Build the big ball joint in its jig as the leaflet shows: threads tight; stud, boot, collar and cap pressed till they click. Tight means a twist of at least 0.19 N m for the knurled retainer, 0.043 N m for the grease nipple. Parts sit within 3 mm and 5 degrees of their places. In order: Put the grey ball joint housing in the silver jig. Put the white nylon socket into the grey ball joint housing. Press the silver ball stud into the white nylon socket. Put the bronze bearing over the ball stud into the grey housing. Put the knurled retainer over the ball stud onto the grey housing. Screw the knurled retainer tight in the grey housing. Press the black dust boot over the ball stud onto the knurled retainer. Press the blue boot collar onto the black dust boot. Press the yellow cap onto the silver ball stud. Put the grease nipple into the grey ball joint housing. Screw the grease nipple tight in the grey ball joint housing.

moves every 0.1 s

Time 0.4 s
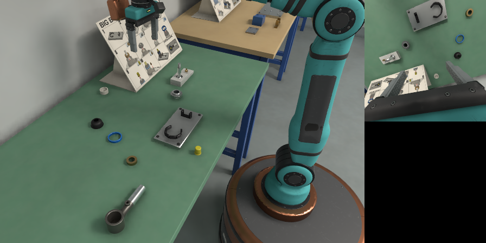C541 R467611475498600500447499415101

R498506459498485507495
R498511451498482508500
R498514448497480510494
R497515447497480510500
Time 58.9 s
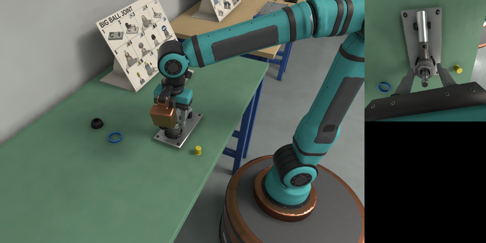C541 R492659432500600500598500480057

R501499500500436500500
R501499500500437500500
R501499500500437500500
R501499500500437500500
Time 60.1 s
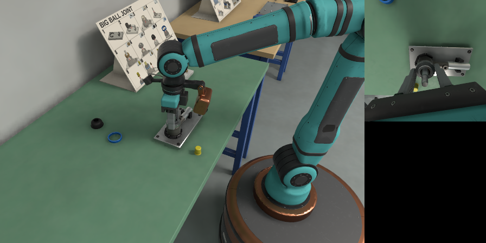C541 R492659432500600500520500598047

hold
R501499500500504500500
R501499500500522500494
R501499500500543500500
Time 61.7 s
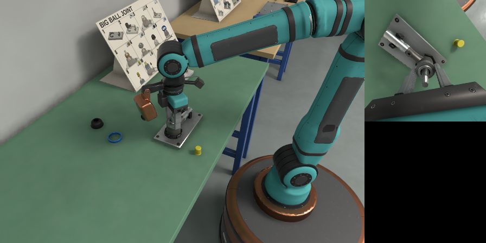C541 R492659432500600500538500408046

R501499500500564500500
R501499500500564500500
R501499500500563500500
R501499500500563501500
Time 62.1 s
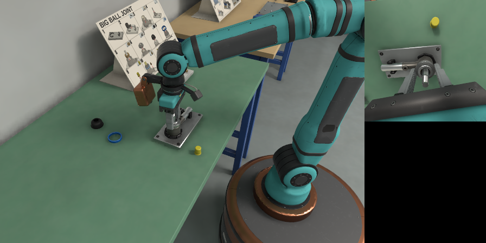C541 R492659432501600500459501409046

R501499500500564501500
R501499500500564501500
R501499500499564500500
R501499500499563500500
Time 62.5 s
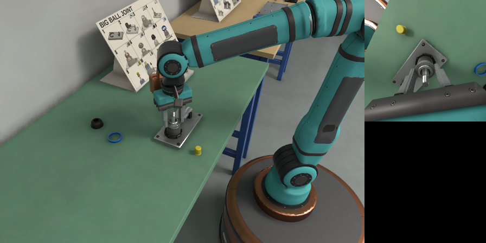C541 R492659432500600500410500457046

R501499500500563500500
R501499500500563500500
R501499500500564500500
R501499500500560500500
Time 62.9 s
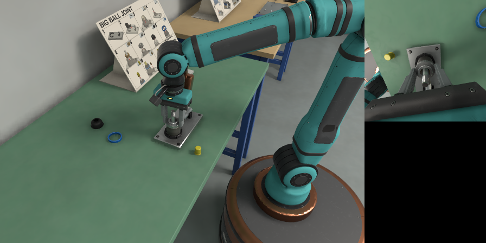C541 R492659432500600500406500535046

R501499500500541500500
R501499500500520500500
hold
hold
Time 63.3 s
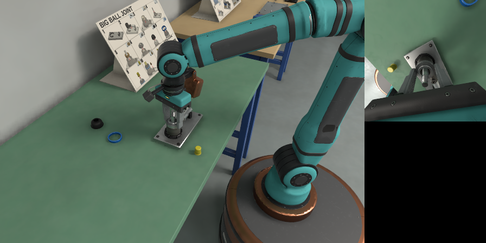C541 R492659432500600500425500566046

hold
R501499500500500500514
R501499500500500500511
hold
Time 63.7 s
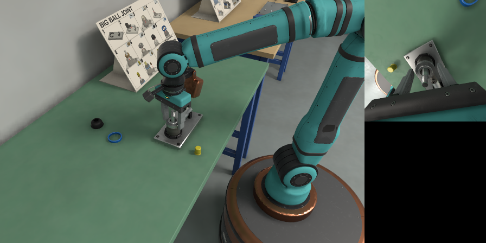C541 R492659432500600500425500566057

hold
R501499500500496500500
R501499500500478500500
R501499500500457501500
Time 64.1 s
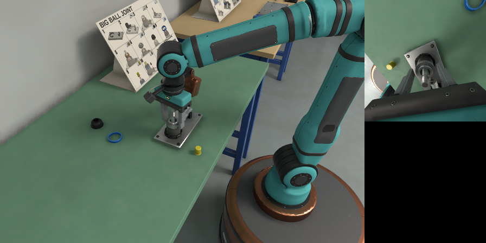C541 R492659432500600500420501560057

R502499500500442501500
R502499500501437501500
R501499500501436500500
R501498500500436500500
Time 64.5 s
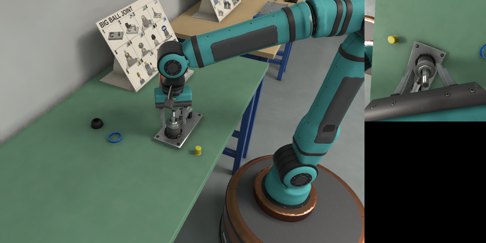C541 R492659432500600500402500478057

R501498500500437500500
R501499500500437501500
R501499500500437501500
R501499500500436501500
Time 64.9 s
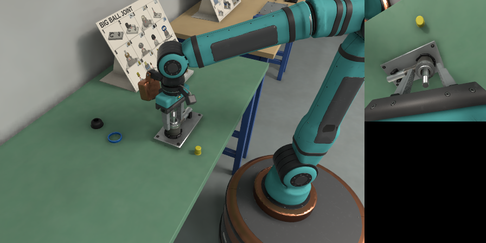C541 R492659432500600500448500415057

R501499500500436500500
R501499500500436500500
R501499500500437500500
R501499500499437500500
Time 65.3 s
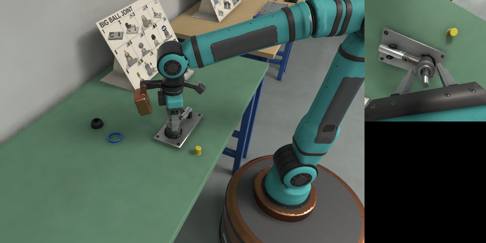C541 R492659432500600501526500403057

R501499500499437500500
R501499500500437500500
R501498500500437501500
R502498500500436501500
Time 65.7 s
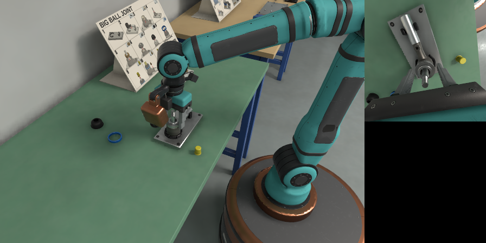C541 R492659432500600500587500451057

R501499500500436500500
R501499500500436500500
R501499500500437500500
R501499500500437500500
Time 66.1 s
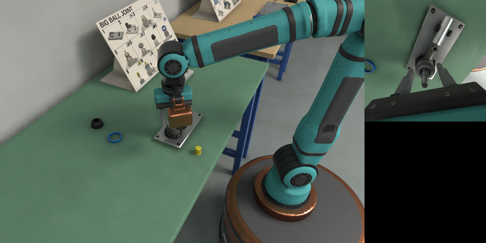C541 R492659432500600500596500529057

R501499500500437500500
R501499500500437500500
R501499500500437500500
R501499500501440500500
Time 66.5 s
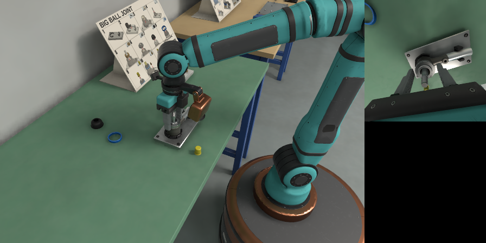C541 R492659432500600499545500589057

R501499500501458500500
hold
R501498500500495500500
R501499500500500500485
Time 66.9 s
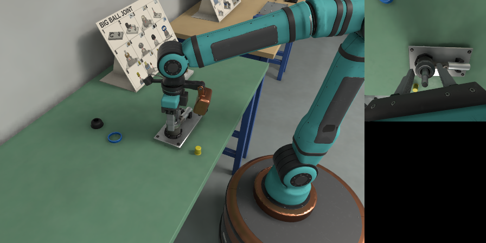C541 R492659432500600500520500598057

R501499500
hold
hold
R501499500500504500500
R501499500500523500495
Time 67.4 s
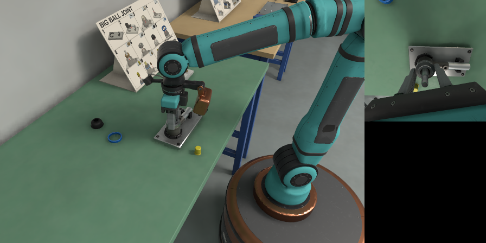C541 R492659432500600500521500598046

R501499500500544500500
R501499500500558500500
R501499500500563500500
R501499500500564500500
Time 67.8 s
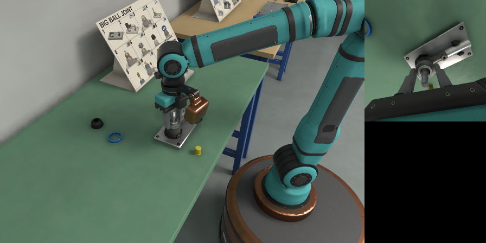C541 R492659432500600500575500566046

R501499500500564500500
R501499500500564500500
R501499500500564500500
R501499500500565500500
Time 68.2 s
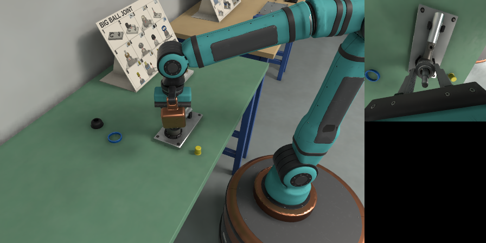C541 R492659432500600500600500491046

R501499500500565500500
R502499500500564500500
R502499500500564500500
R502499500500564500500
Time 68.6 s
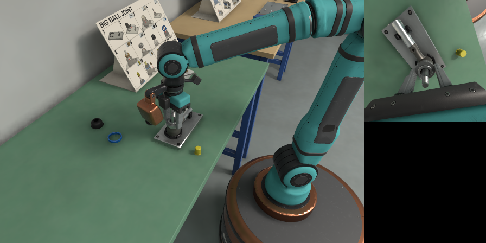C541 R492659432500600500562500421046

R501499500500564500500
R501499500500564500500
R501499500500564500500
R502499500500565500500
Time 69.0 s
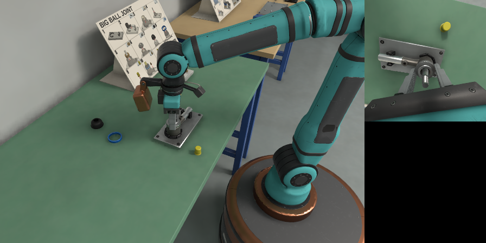C541 R492659432500600500485500401046

R502499500500565500500
R501499500500564500500
R501499500500564500500
R501499500500564500500
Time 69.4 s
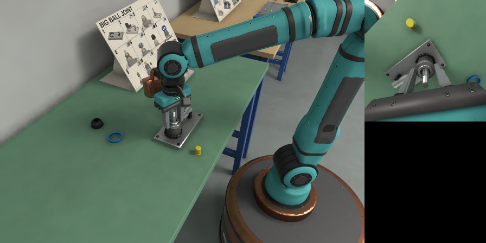C541 R492659432500600500418500443046

R501499500500564500500
R501499500500564500500
R501499500500563500500
R501499500500555500500
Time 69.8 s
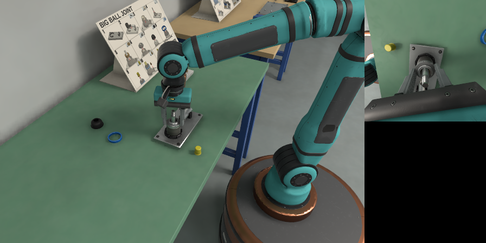C541 R492660432500600500402500520046

R501499500500546500500
R501499500500534500500
R501499499500524500500
R501499499500514500500
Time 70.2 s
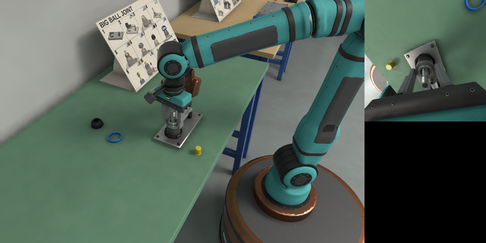C541 R492660432500600500421500562048

hold
R502499500500503500492
hold
hold
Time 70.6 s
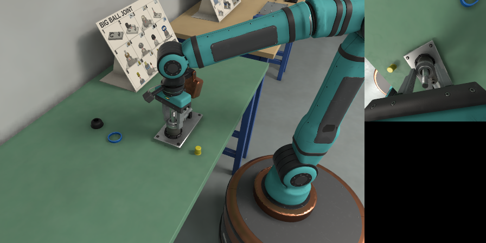C541 R492660432500600500425500566048

hold
R502499500500501500504
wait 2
R502499500500500500514
R502499500500500500511
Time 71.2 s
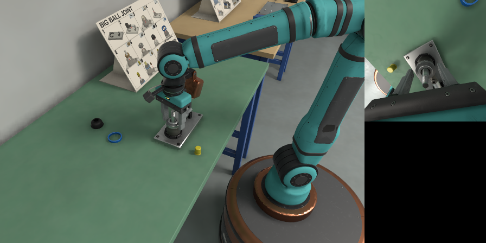C541 R492660432500600500425500566062

R501499500
hold
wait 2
R501489500
R501480501500499500500
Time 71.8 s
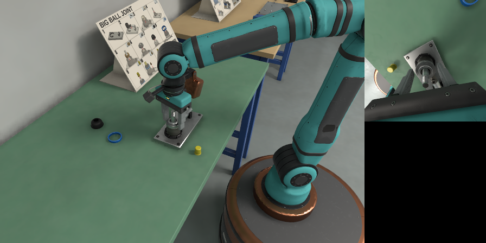C541 R492659432500600500425500566059

R500472502502493500500
R500471502504487499500
R498470503506481499500
R496472505506479499500
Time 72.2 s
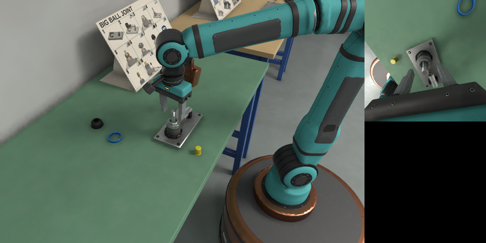C541 R491649432500600504417498555059

R491474507507479499500
R486479509507479499503
R480486510507479499500
R477493510506479499496
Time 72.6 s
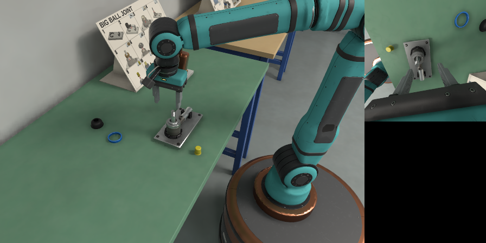C541 R486641435499599513405496530062

R474500509506479499500
R474503509507479499500
R474506508507479499500
R474506508507479500500
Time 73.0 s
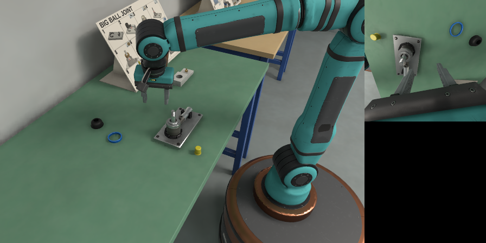C541 R476642438497598520400496504058

R474507508507479500500
R474508508507479500503
R474509507506479499500
R474509506506478500495
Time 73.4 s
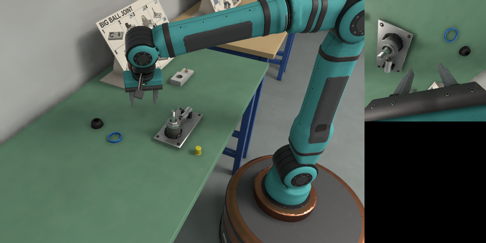C541 R466645441492596527403498477061

R474508506506478501500
R475507506506479503500
R475507505505479505500
R475507504504479506500
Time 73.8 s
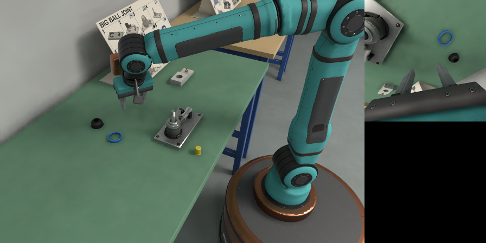C541 R456649443482594530413499451056

R475507504504479506500
R475508504504479506500
R475508504504479506500
R475508504503479507500
